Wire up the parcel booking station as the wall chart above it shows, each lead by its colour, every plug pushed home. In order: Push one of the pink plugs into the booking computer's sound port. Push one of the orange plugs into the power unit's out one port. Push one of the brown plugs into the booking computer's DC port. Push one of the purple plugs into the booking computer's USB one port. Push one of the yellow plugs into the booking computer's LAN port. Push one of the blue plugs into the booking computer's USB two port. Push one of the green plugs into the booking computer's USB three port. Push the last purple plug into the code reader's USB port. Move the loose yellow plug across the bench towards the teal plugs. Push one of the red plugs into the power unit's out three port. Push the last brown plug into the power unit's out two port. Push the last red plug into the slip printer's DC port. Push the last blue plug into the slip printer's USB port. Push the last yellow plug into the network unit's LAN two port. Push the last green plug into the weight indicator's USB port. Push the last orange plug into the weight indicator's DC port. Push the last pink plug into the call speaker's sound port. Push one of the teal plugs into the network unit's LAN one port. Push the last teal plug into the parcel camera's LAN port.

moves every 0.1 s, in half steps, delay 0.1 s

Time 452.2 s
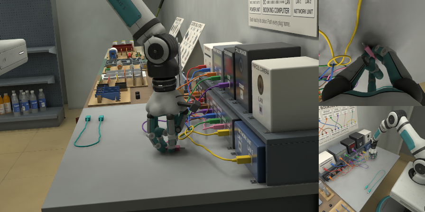C514 R498587520502600503401502515030t500528600i512496648m512517647r488517647l486496649e433448539

Ri490503495l513502494
Ri490502494l511501494
Ri490500495l509499495
hold
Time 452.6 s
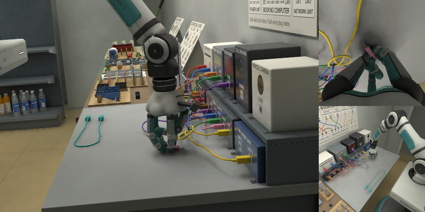C514 R498587520502600503401502515030t500528600i511498648m512517647r488517647l487497649e433448539

R500494500
R509468504499494491500
R523440507497488480500
R545424512495482465500
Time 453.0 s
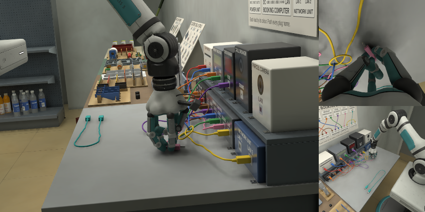C514 R500583521506600503401506512030t500528600i511497648m512517647r488517647l487496649e430443540

R565424516495478453500
R573428510495478453500
R572432503495480459500
R567438499496486472500
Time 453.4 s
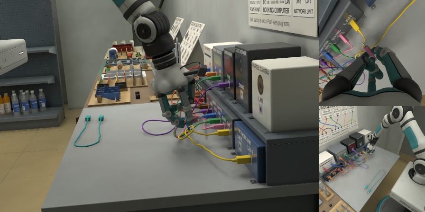C514 R515568523536593503407536497030t500528600i511496648m512517647r488517647l487496649e424435543

R560446496499494487500
R543462496
R518482499
hold
